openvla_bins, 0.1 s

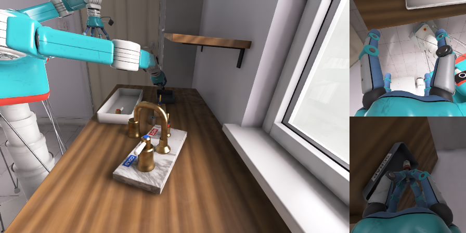R -81 -196 1043, 19 36 91, 96 -24 -10, 2, tips 0 -8 123, 8 0 123, 0 7 124, -8 0 122. L -430 -408 933, -9 90 44, 67 38 -64, 126, tips 0 73 123, 73 0 123, 0 -73 123, -73 0 123. Base. Camera 379, 9 -89 -44

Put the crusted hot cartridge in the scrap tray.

128 133 131 128 128 128 0 128 128 129 128 128 128 128 128 128 128 128 128 128 128 128 128 128 128 255 128 128 128 128 128 128 128 128 128 128 128 128 128 128 128
